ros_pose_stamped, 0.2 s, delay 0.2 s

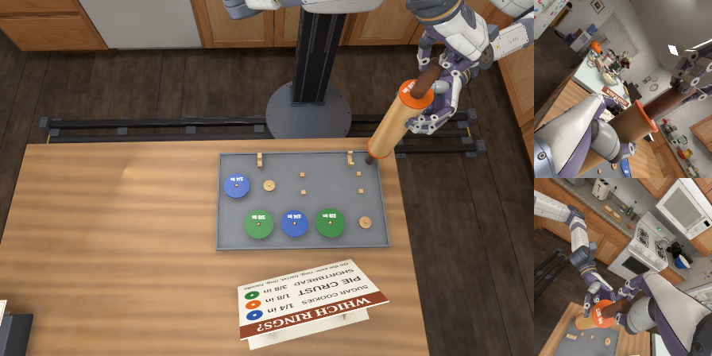R 548 57 419, -1 0 -100, 15 99 0, 18, tips 14 30 124, 25 62 125, 6 66 125, -10 40 59, -21 40 53. L 548 62 286, 17 -99 0, -99 -17 -1, 52, tips 16 -14 124, 24 -82 125, 7 -82 125, -10 -43 56, -22 -42 51. Base. Camera 920 -243 880, -35 1 -94, 3 100 0
right_pose: {position: {x: 0.5476, y: 0.0568, z: 0.4189}, orientation: {x: -0.076, y: -0.997, z: -0.002, w: 0.003}}
right_gripper: {position: 0.0184}
right_thumb: {thumb_x: 0.0140, thumb_y: 0.0304, thumb_z: 0.1235}
right_index: {index_x: 0.0247, index_y: 0.0618, index_z: 0.1252}
right_middle: {middle_x: 0.0056, middle_y: 0.0657, middle_z: 0.1248}
right_ring: {ring_x: -0.0096, ring_y: 0.0403, ring_z: 0.0590}
right_little: {little_x: -0.0212, little_y: 0.0404, little_z: 0.0531}
left_pose: {position: {x: 0.5484, y: 0.0619, z: 0.2864}, orientation: {x: 0.540, y: -0.459, z: 0.540, w: 0.454}}
left_gripper: {position: 0.0523}
left_thumb: {thumb_x: 0.0158, thumb_y: -0.0143, thumb_z: 0.1241}
left_index: {index_x: 0.0238, index_y: -0.0815, index_z: 0.1255}
left_middle: {middle_x: 0.0067, middle_y: -0.0816, middle_z: 0.1254}
left_ring: {ring_x: -0.0103, ring_y: -0.0430, ring_z: 0.0560}
left_little: {little_x: -0.0223, little_y: -0.0421, little_z: 0.0510}
base: {forward: 0.0000, left: 0.0000, turn_left: 0.000}

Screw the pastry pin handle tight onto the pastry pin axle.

right_pose: {position: {x: 0.5485, y: 0.0572, z: 0.4189}, orientation: {x: -0.421, y: -0.907, z: -0.003, w: 0.004}}
right_gripper: {position: 0.0034}
right_thumb: {thumb_x: 0.0188, thumb_y: 0.0584, thumb_z: 0.1125}
right_index: {index_x: 0.0219, index_y: 0.0483, index_z: 0.1202}
right_middle: {middle_x: 0.0058, middle_y: 0.0515, middle_z: 0.1187}
right_ring: {ring_x: -0.0106, ring_y: 0.0420, ring_z: 0.0564}
right_little: {little_x: -0.0211, little_y: 0.0412, little_z: 0.0510}
left_pose: {position: {x: 0.5484, y: 0.0633, z: 0.2841}, orientation: {x: 0.541, y: -0.458, z: 0.540, w: 0.454}}
left_gripper: {position: 0.0373}
left_thumb: {thumb_x: 0.0174, thumb_y: -0.0543, thumb_z: 0.1120}
left_index: {index_x: 0.0218, index_y: -0.0604, index_z: 0.1216}
left_middle: {middle_x: 0.0066, middle_y: -0.0605, middle_z: 0.1201}
left_ring: {ring_x: -0.0106, ring_y: -0.0425, ring_z: 0.0557}
left_little: {little_x: -0.0219, little_y: -0.0421, little_z: 0.0510}
